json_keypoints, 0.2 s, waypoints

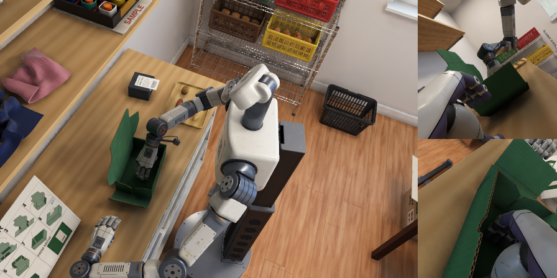R 402 -58 867, 1 0 -100, 23 97 1, 64, tips 15 6 124, 21 85 125, 4 85 125, -13 87 121, -27 89 109. L 479 268 927, -15 -68 -72, 16 70 -69, 56, tips 15 -11 124, 21 -82 125, 5 -82 125, -12 -83 121, -28 -85 109. Base. Camera 275 860 2366, -7 -61 -79, -98 -9 15
{"right": {"points": [401.3, -58.0, 987.0, 392.5, -98.4, 866.8, 411.6, -16.6, 867.2], "thumb": [15.1, 6.1, 124.3], "index": [20.7, 85.1, 125.3], "middle": [4.0, 85.2, 124.9], "ring": [-12.6, 87.0, 121.2], "little": [-27.1, 89.4, 109.1]}, "left": {"points": [497.3, 348.6, 1013.4, 484.9, 294.1, 900.7, 472.8, 240.9, 953.2], "thumb": [14.9, -11.1, 124.3], "index": [20.6, -81.9, 124.9], "middle": [4.5, -82.0, 125.2], "ring": [-12.4, -82.9, 121.4], "little": [-27.6, -84.8, 109.1]}, "base": [0.0, 0.0, 0.000]}

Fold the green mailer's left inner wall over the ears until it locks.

{"right": {"points": [400.1, -58.1, 979.2, 390.6, -99.5, 859.3, 409.6, -17.3, 859.1], "thumb": [15.1, 8.2, 124.4], "index": [20.8, 87.0, 125.5], "middle": [4.1, 87.1, 125.3], "little": [-27.2, 89.4, 109.3]}, "left": {"points": [480.7, 316.7, 1003.6, 467.6, 262.7, 890.7, 455.4, 209.1, 943.3], "thumb": [15.1, -10.7, 124.0], "middle": [4.6, -82.0, 125.2], "ring": [-12.3, -82.8, 121.2], "little": [-27.7, -85.0, 109.1]}, "base": [0.2, 0.3, 0.000]}
